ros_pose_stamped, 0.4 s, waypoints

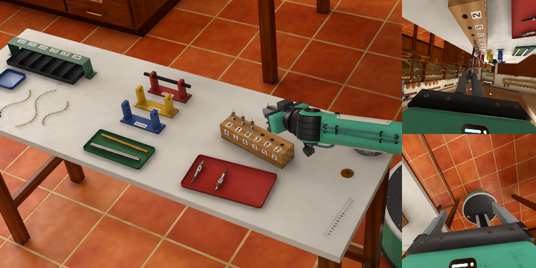R 491 97 268, 0 0 -100, 0 -100 0, 110. L 372 610 177, 86 -31 -40, 37 93 8, 12. Camera -501 1694 1398, 54 -50 -68, -75 -65 -12
right_pose: {position: {x: 0.4914, y: 0.0969, z: 0.2676}, orientation: {x: 1.000, y: 0.000, z: -0.001, w: 0.000}}
right_gripper: {position: 0.1100}
left_pose: {position: {x: 0.3725, y: 0.6100, z: 0.1768}, orientation: {x: 0.178, y: 0.819, z: -0.070, w: 0.541}}
left_gripper: {position: 0.0124}

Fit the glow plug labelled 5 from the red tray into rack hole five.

right_pose: {position: {x: 0.4914, y: 0.0969, z: 0.2667}, orientation: {x: 1.000, y: 0.000, z: 0.000, w: 0.000}}
left_pose: {position: {x: 0.3706, y: 0.6008, z: 0.1386}, orientation: {x: 0.117, y: 0.784, z: -0.088, w: 0.603}}
left_gripper: {position: 0.0004}
